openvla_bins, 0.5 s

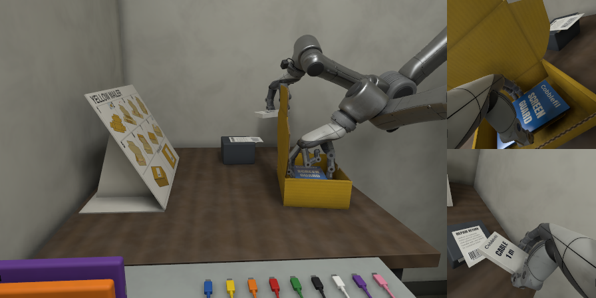R 196 -138 1081, -1 96 26, -48 -24 84, 49, tips 13 16 134, 26 82 136, 7 81 135, -11 47 60. L 236 66 808, -1 97 26, 99 4 -9, 79, tips 11 -4 134, 26 -99 135, 7 -99 135, -11 -46 60. Base. Camera 315, 1 -97 -26

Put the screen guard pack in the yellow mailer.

128 128 128 128 128 128 84 128 128 128 128 128 128 128 128 128 128 128 128 128 141 132 128 128 128 158 128 128 128 128 128 128 128 128 128 128 128 128 128 128 128
